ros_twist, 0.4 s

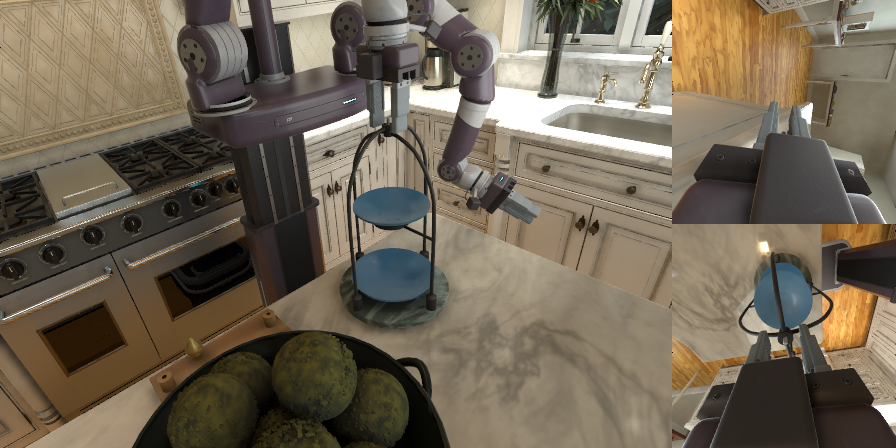R 389 -45 378, -1 0 -100, -100 1 1, 43. L 484 344 60, 85 30 -44, 49 -12 86, 18. Base. Camera 863 -527 587, -69 51 -51, 63 77 -10

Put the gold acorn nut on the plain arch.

right_twist: {linear: {x: -0.003, y: -0.025, z: 0.081}, angular: {x: 0.00, y: -0.01, z: 0.09}}
right_gripper: {position: 0.052}
left_twist: {linear: {x: 0.000, y: 0.000, z: 0.000}, angular: {x: 0.00, y: 0.00, z: 0.00}}
left_gripper: {position: 0.018}
cmd_vel: {linear: {x: 0.000, y: 0.000}, angular: {z: 0.000}}
